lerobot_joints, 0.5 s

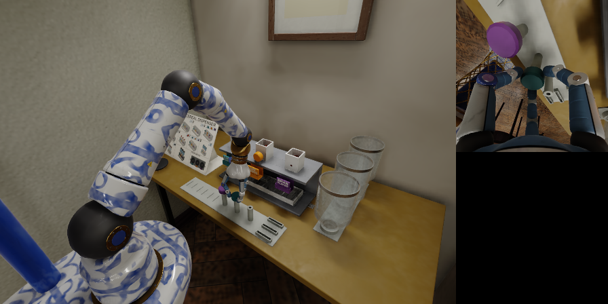R joints -6 50 -4 90 6 52 63, 519 27 96, -22 2 -97, 41 -90 -11, 40, tips 0 -26 147, 26 15 147, -24 14 147. Torso joints 581. Base. Camera -14 -400 716, 65 55 -52, 60 -79 -8
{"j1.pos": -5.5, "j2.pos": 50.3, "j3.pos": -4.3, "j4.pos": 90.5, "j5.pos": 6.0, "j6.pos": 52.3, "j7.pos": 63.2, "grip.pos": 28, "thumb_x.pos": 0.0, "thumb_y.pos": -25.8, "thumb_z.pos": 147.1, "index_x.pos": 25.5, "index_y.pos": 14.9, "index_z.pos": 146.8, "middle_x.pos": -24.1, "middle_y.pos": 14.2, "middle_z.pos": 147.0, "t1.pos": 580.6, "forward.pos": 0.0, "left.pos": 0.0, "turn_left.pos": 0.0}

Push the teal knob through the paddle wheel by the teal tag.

{"j1.pos": -5.7, "j2.pos": 47.9, "j3.pos": -4.5, "j4.pos": 90.8, "j5.pos": 5.8, "j6.pos": 54.4, "j7.pos": 63.3, "grip.pos": 15, "thumb_x.pos": 0.0, "thumb_y.pos": -8.7, "thumb_z.pos": 138.9, "index_x.pos": 4.4, "index_y.pos": 2.8, "index_z.pos": 135.9, "middle_x.pos": -3.8, "middle_y.pos": 2.1, "middle_z.pos": 135.7, "t1.pos": 580.6, "forward.pos": 0.2, "left.pos": -0.1, "turn_left.pos": 0.0}
